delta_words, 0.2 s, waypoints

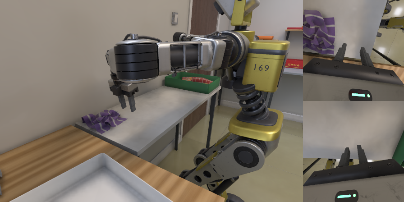R 139 244 1093, -9 100 2, 36 1 93, 24. L -93 291 701, 15 97 19, 79 0 -61, 42. Base. Camera 413, 0 35 94, 100 -1 0

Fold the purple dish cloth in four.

R left 33 down 9 near 48 tipaway 1 ccw 16 tipleft 3 close 3 L left 22 down 1 near 4 tipnear 1 B499500500
